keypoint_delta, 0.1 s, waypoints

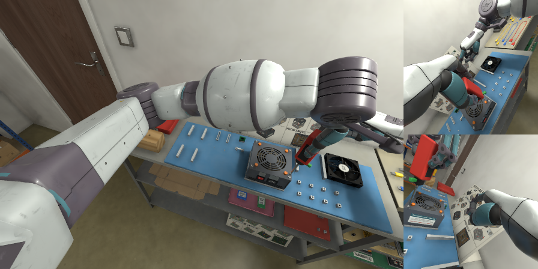R 493 471 416, -34 88 33, -63 -48 61, 0, tips 44 96 117, 40 136 149, 7 50 80. L 317 384 298, -3 100 4, -77 0 -64, 36, tips 21 -28 153, 30 -85 154, 6 -85 155. Base. Head 14 48. Camera 1518, 0 75 67, 100 0 0

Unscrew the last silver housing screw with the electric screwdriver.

R500501500t500500500i500500501m500500500 L501507499511501507489501488t503471492i500518495m500511496 B500500500
